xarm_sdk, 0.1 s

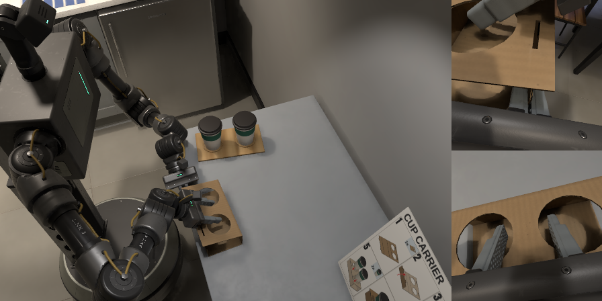R 497 -225 860, 70 23 -68, 31 -95 0, 55. L 417 -174 816, 27 -81 -52, -95 -32 0, 1. Camera 594 -930 2081, -3 61 -79, 100 -3 -7
right.set_servo_cartesian([497.1, -224.6, 859.8, -179.6, -47.2, 18.0])
right.set_gripper_position(426)
left.set_servo_cartesian([417.1, -174.0, 816.2, -179.7, -58.8, -71.7])
left.set_gripper_position(10)

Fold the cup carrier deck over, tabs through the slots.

right.set_servo_cartesian([497.5, -227.7, 860.3, -179.8, -48.9, 18.2])
right.set_gripper_position(424)
left.set_servo_cartesian([418.9, -172.8, 810.3, -180.0, -57.9, -71.0])
left.set_gripper_position(0)
